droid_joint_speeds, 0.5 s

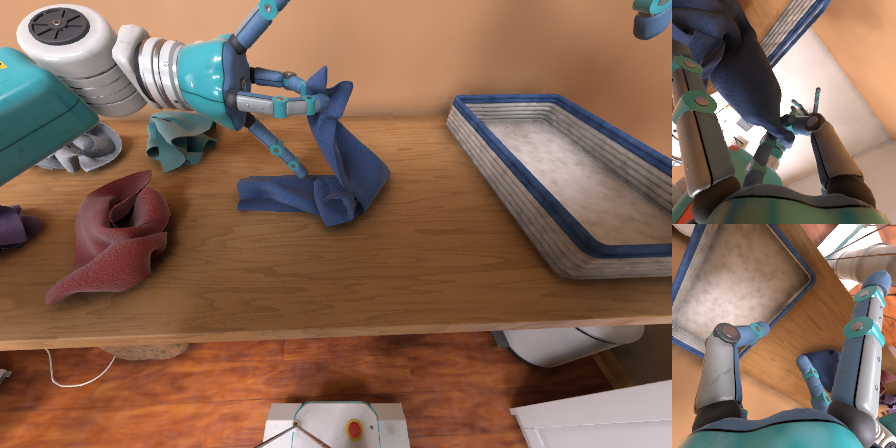R joints 66 66 -49 124 94 -101 -19, 369 -250 207, 1 0 -100, -1 100 0, 47, tips 0 -30 123, 92 0 112, 0 30 123, -96 0 109. L joints 26 27 -30 98 -73 55 24, 422 20 136, 0 -99 -13, 100 1 -1, 1, tips 0 4 121, 98 0 107, 0 -11 124, -98 0 107. Torso joints 512. Base. Head 0 48. Camera 155 0 234, 67 0 -74, 0 -100 0

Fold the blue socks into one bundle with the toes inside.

[0.00, 0.00, 0.00, 0.00, 0.00, 0.00, 0.00, 0.63, 0.000, 0.000, 0.000, 0.000, 0.000, 0.000, 0.000, 0.000, 0.000, 0.000, 0.000, 0.000, -0.02, 0.00, 0.02, -0.01, 0.03, 0.02, -0.05, 1.00, 0.000, 0.018, 0.009, 0.000, 0.000, 0.000, 0.000, -0.018, 0.008, 0.000, 0.000, 0.000, 0.000, 0.000, 0.000, 0.000, 0.00, 0.00]
